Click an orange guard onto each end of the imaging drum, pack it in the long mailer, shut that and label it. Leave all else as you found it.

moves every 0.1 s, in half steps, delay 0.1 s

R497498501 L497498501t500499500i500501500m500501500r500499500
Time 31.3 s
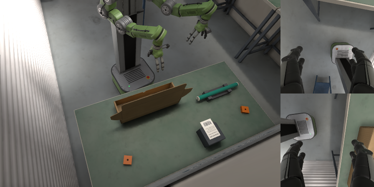C561 R539733444504600501542499409126t518426647i518574647m482574647r482426647e483697493 L622734505499600496412497453126t518574647i518426647m482426647r482574647e564699549

R496486498495500498500t500506500i500494500m500494500r500506500 L502502495500508500500t500494500i500506500m500506500r500494500
R495464491487498494500t500512500i500489500m500489500r500511500 L512506483500520500500t500488500i500512500m500512500r500488500
R492438483478498490500i500489500m500489500r500511500e495506507 L523508473500532500500t500488500i500512500m500512500r500488500e514502489
R490418478471498487500t500509499i500489499m500489499r500511499 L530512463500544500500t500491500i500511500m500511500r500489500
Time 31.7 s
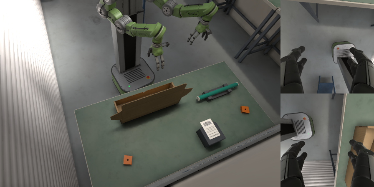C561 R538728443507600494543492410115t518435647i518566647m482566647r482434647e482697494 L624735503498600496408497462115t518565647i518435647m482435647r482565647e566699548

R489408475467496485500t500506500i500489500m500489500r500511500 L533514455500550500500t500494500i500511500m500511500r500489500
R490406474464496487500t500505500i500489500m500489500r500511500 L535514454498552499500t500495500i500511500m500511500r500489500
R488408473464496487500t500506500i500488500m500488500r500512500 L532516457497550501500t500495500i500511500m500511500r500489500
R488406473465496485500t500507500i500489500m500489500r500511500 L530512463498546499500t500494500i500511500m500511500r500489500
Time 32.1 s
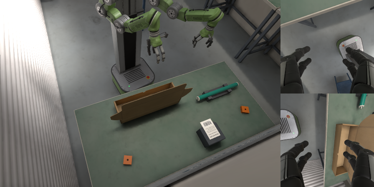C561 R537708436519593470542465417094t518443647i518553647m482553647r482447647e480697496 L632738493496600497400496498093t518557647i518448647m482448647r482552647e575700540

R487412475467496485500t500508500i500489500m500489500r500511500 L524510469498538499500t500493500i500511500m500511500r500489500e527496475
R488422477471498487500t500508500i500488500m500488500r500512500e502500496 L518508475498528499500t500492500i500511500m500511500r500489500e520488480
R490436483476498490500t500508500i500488500m500488500r500512500 L509504484498518499500t500491500i500510500m500510500r500490500
R493448486479498493500t500509500i500488500m500488500r500512500 Lt500491500i500505500m500505500r500495500
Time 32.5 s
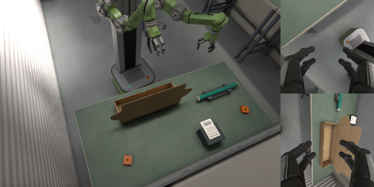C561 R535690430529582450539442428071t518452647i518539647m482539647r482461647e480698496 L637741487495600498403495524072t518548647i518460647m482460647r482540647e582699535

R495466491486500496500t500509500i500488500m500488500r500512500 Lt500491500i500504500m500504500r500496500
R496486498495500498500t500510500i500488500m500488500r500512500 Lt500490500
Rt500512500i500489500m500489500r500511500 Lt500495499i500511498m500511498r500489498
R497500501t500512500i500494500m500494500r500506500 Lt500481496i500530491m500530491r500470491
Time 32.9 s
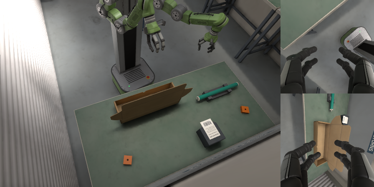C561 R535684428532576444538436434046t518464647i518526647m482526647r482474647e481698495 L637741486495600498403496525056t518536647i518465647m482465647r482535647e582699534

Rt500512500i500496500m500496500r500504500 Lt500495499i500506499m500506499r500494499
Rt500501499i500497499m500497499r500503499 Lt500501501i500491502m500491502r500509502
Rt500511496i500481493m500481493r500519493
R495498502t500503500i500499500m500499500r500501500 L497496503t500505501i500489502m500489502r500511502
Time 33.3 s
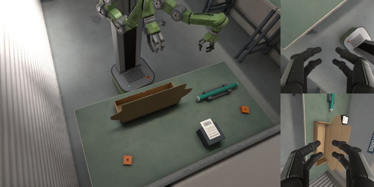C561 R535684428532577444538436434026t518475646i518517646m482517646r482483646e481698495 L637741486495600498403496525046t518532647i518470646m482470646r482530646e582699534

Ri500503501m500503501r500497501
Rt500500502
hold
hold
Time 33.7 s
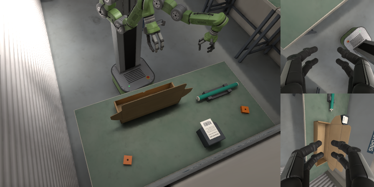C561 R534684428532576444538436434024t518479647i518519646m482519646r482481646e481698495 L637741487495600498403496525052t518534647i518466647m482466647r482534647e582699534

B501500500
B507499497
B517496493
B528493488
B537491485
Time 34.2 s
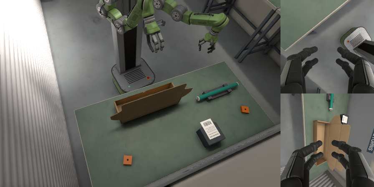C561 R534683426532576443537435434024t518480647i518520646m482520646r482480646e482698492 L637740483495600497404496526052t518534647i518466647m482466647r482534647e583699530

B545490482
B549489480
B550488479
B548489480
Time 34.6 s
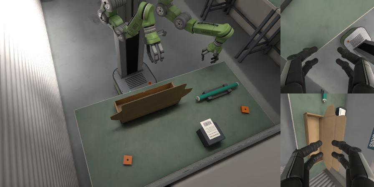C561 R533684405529577442534436431024t518480647i518520646m482520646r482480646e484698475 L639741457495600498405496531052t518534647i518466647m482466647r482534647e587699508

B544490481
B537492484
B529493488
B519496492
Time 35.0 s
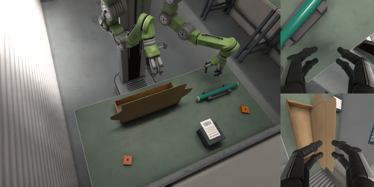C561 R530684383525577441530436429024t518480647i518520646m482520646r482480646e485698457 L639741429495600499407495537052t518534647i518466647m482466647r482534647e590699484

hold
hold
hold
hold
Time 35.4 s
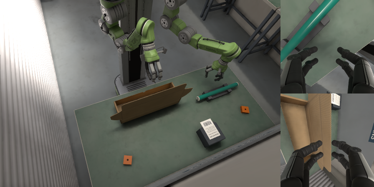C561 R529684378524577441529436429024t518480647i518520646m482520646r482480646e485698453 L639741423495600499408496538052t518534647i518466647m482466647r482534647e590699478

hold
hold
hold
hold
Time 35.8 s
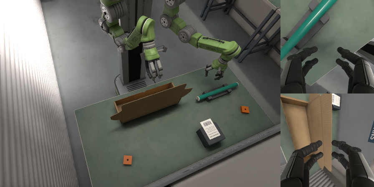C561 R529684379524577440529436429024t518480647i518520646m482520646r482480646e485698452 L639741423495600498408496538052t518534647i518466647m482466647r482534647e591699478

hold
hold
L504492491500512500500
L513488475501526498500e518484475
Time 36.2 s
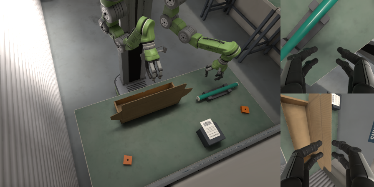C561 R529684379524576440529436429024t518480647i518520646m482520646r482480646e485698452 L639740423495600498408496538052t518534647i518466647m482466647r482534647e590699478

L521484461500538496500e524474465
L527480453498546495500e527474459
L528476451498550495500
L527476453500552496500
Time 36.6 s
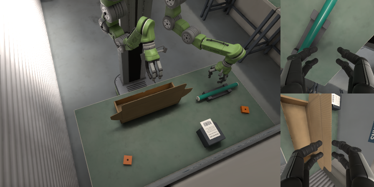C561 R529684379524577440529436429024t518480647i518520646m482520646r482480646e485698452 L644738416496600500421497561052t518534647i518466647m482466647r482534647e595694471

L527476453499552497500
L526484455497550497500
L521506461498542495500
L515530472498530495500
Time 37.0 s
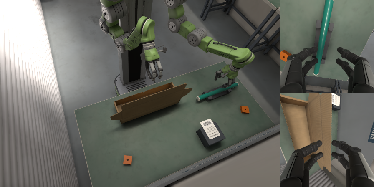C561 R529684379524576440529436429024t518480647i518520646m482520646r482480646e485698452 L651734404499600500453499588052t518534647i518466647m482466647r482534647e603690460

L506540485499516497500
L501538498
L498524504498500499500
hold
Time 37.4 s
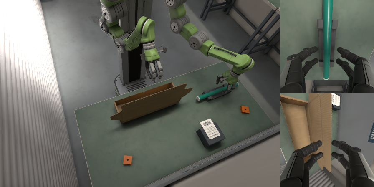C561 R529684379524577440529436429024t518480647i518520646m482520646r482480646e485698452 L653742401500600501463499593052t518534647i518466647m482466647r482534647e604694459

hold
L497498501
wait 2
L497498501
L496498500
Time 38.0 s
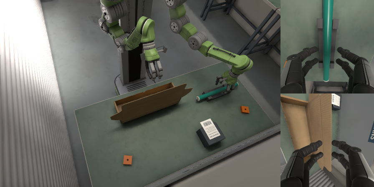C561 R529684379524577440529436429024t518480647i518520646m482520646r482480646e485698452 L653742401500600500462500593052t518534647i518466647m482466647r482534647e603694459

hold
hold
hold
L499512502
L499528502
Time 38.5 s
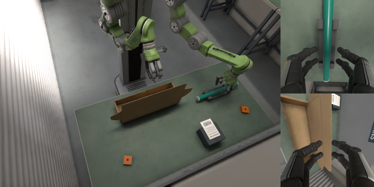C561 R529684379524577440529436429024t518480647i518520646m482520646r482480646e485698452 L653742401500600500462500593052t518534647i518466647m482466647r482534647e603694459

L499546502
L500554500
L499546502
L497530501
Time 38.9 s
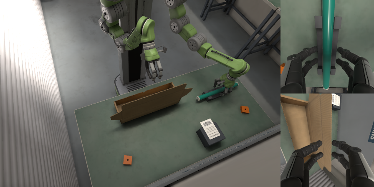C561 R529684379524577440529436429024t518480647i518520646m482520646r482480646e485698452 L653753401500600500462500593052t518534647i518466647m482466647r482534647e603699459

L497514501
L497504501
hold
L497498503t500497500i500503500m500503500r500497500
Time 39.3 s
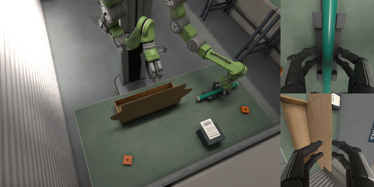C561 R529684379524577440529436429024t518480647i518520646m482520646r482480646e485698452 L653756401500600500462500593052t518534647i518466647m482466647r482534647e603700459

Lt500492500i500509500m500509500r500491500
Lt500488500i500512500m500512500r500488500
Lt500488500i500512500m500512500r500488500
Lt500488500i500512500m500512500r500488500
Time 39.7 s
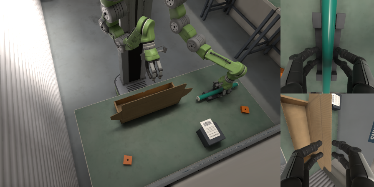C561 R529684379524577440529436429024t518480647i518520646m482520646r482480646e485698452 L653756401500600500462500593038t518527647i518473647m482473647r482527647e603700460

Lt500490497i500515495m500515495r500485495
Lt500476488i500535482m500535482r500466482
Lt500463476i500550463m500550463r500451464
Lt500462475i500551461m500551461r500449461
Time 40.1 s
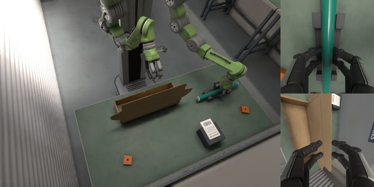C561 R529684379524577440529436429024t518480647i518520646m482520646r482480646e485698452 L653756401500600500462500593024t518520647i518480647m482480647r482520646e603700460

Lt500463476i500551462m500551462r500450463
Lt500464477m500550463
Lr500451464
hold
L497492501
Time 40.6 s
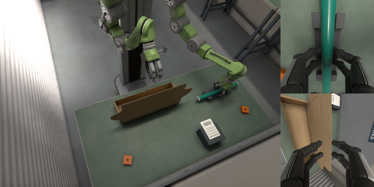C561 R529684379524577440529436429024t518480647i518520646m482520646r482480646e485698452 L653756401500600500462500593022t518519645i518480646m482480646r482519645e603700460

L497470501
L500444500499502497500e502486495
L510418491500506485500e499482488
L521404481500512470500
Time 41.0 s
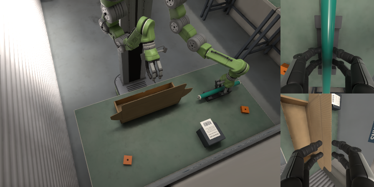C561 R529684379524577440529436429024t518480647i518520646m482520646r482480646e485698452 L654746400504600500464502593022t518519645i518480646m482480646r482519645e602698459

L533414471500516456500
L539436465499520447500
L543448462499522443500
L546452461497522442500
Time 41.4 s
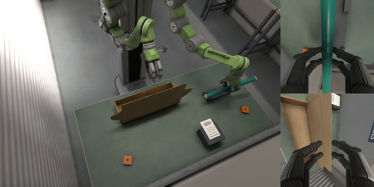C561 R529684379524577440529436429024t518480647i518520646m482520646r482480646e485698452 L664731392539592496480512597022t518519645i518480646m482480646r482519645e598699455

L547452464498522440500
L547452464498522440500
L547452464498522440500
L547454464498522440500
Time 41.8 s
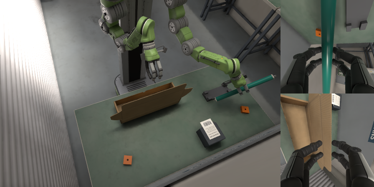C561 R529684379524577440529436429024t518480647i518520646m482520646r482480646e485698452 L674721385569571488500517599022t518519645i518480646m482480646r482519645e594703454

L547454464498522440500
L549454463498524440500
L549456463499524438500
L550458465498522440500
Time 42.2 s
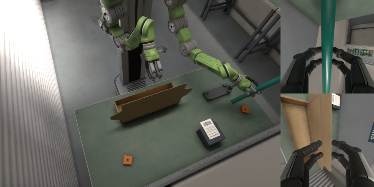C561 R529684379524577440529436429024t518480647i518520646m482520646r482480646e485698452 L686710376590536475522512597022t518519645i518480646m482480646r482519645e592709456

L545470467498520445500
L538488473499518454500
L521518483500514471500
L507538494
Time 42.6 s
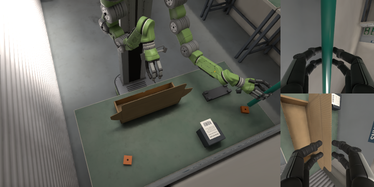C561 R529684379524577440529436429024t518480647i518520646m482520646r482480646e485698452 L695705369593502463537501593022t518519645i518480646m482480646r482519645e594711457

L497530501
hold
hold
hold
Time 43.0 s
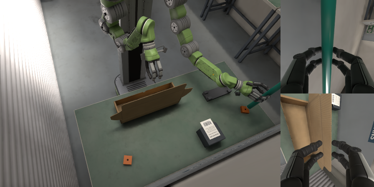C561 R529684379524577440529436429024t518480647i518520646m482520646r482480646e485698452 L696710369592500461539501592022t518519645i518480646m482480646r482519645e595712458

hold
hold
L498510499501500498500
L498522499
L498516499501500498500
